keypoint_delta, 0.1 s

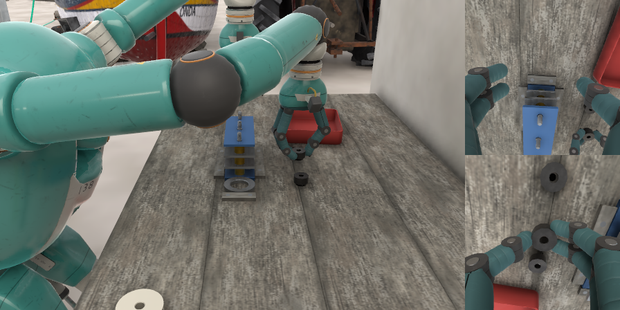R 127 341 763, -1 100 0, -98 -1 -18, 17, tips 0 -18 145, 12 16 146, -12 16 146. L 12 267 941, -1 100 -1, 100 1 -1, 73, tips 0 46 145, 12 -44 146, -12 -45 146. Base. Camera 385, -1 42 91, 100 2 0

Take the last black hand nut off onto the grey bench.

R500520500486500493514500507t500514494i500488496m500491497 L500500500505500500496500500t500500500i500500500m500500500
